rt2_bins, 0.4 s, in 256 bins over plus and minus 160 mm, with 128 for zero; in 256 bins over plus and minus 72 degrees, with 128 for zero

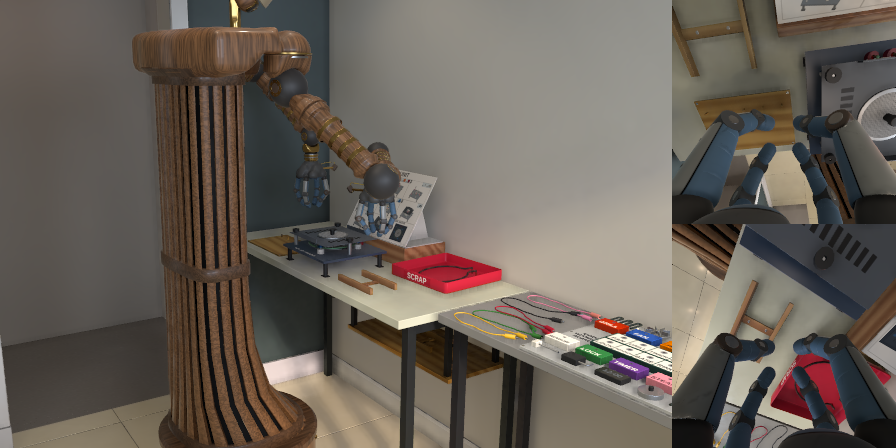R 450 -264 188, 0 0 -100, 94 -35 0, 43, tips 0 -32 179, 32 0 179, 0 31 179, -32 0 179. L 511 224 209, 0 0 -100, 53 -85 0, 43, tips 0 32 179, 32 0 179, -1 -32 179, -31 1 178. Base. Camera -1232 -2184 789, 60 77 -22, 79 -61 0

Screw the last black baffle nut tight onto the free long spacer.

1 128 128 128 128 128 128 198 128 128 128 128 128 128 128 128 128 128 128 128 128 128 128 128 128 128 198 128 128 128 128 128 128 128 128 128 128 128 128 128 128 128
